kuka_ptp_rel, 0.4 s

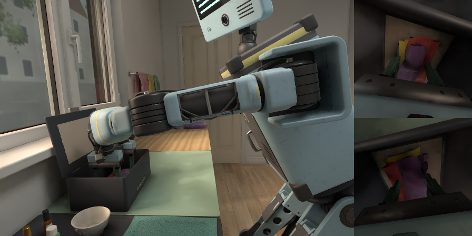R joints 108 9 -99 54 93 -74 -47, 621 -63 55, 0 8 -100, -100 -4 0, 64. L joints 108 11 -98 56 92 -74 -42, 622 73 59, 1 -8 -100, 100 4 0, 64. Torso joints 410. Base. Camera 266 774 389, 13 -98 -14, -99 -12 -5

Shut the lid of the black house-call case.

R: PTP_REL {A1 2.06, A2 0.75, A3 0.21, A4 1.81, A5 1.00, A6 -1.47, A7 0.89}
R: GRIP(65.3)
L: PTP_REL {A1 1.62, A2 0.58, A3 0.99, A4 1.25, A5 0.59, A6 -2.02, A7 0.51}
